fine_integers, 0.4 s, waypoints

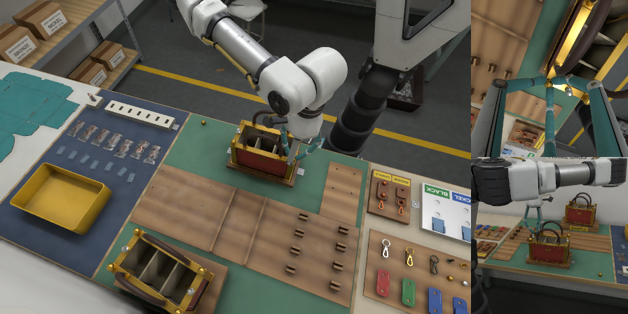R 393 -139 131, 0 0 -100, -100 -7 0, 10, tips 0 -12 199, 8 5 199, -10 6 199. Base. Camera 773 -84 740, -44 -28 -86, -49 87 -4
39267,-13937,13088,22987,-21409,-49,964,0,-1210,19891,838,542,19888,-961,644,19919,0,0,0

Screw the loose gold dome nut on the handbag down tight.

39277,-14007,13179,15294,-27402,-47,0,0,113,19431,-705,-372,19194,696,-380,19171,-1,16,0
